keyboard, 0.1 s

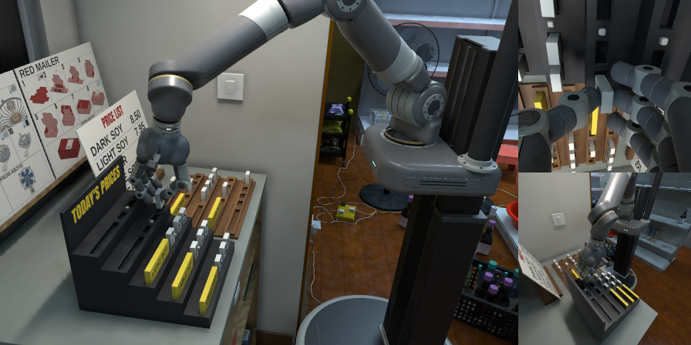R -218 518 886, -18 97 15, -97 -19 12, 9, tips 0 -16 176, 30 15 178, 0 17 178, -30 14 178. Base. Camera 1541, 2 46 89, 100 -4 0

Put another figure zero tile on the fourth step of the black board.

> f1 j1 x9
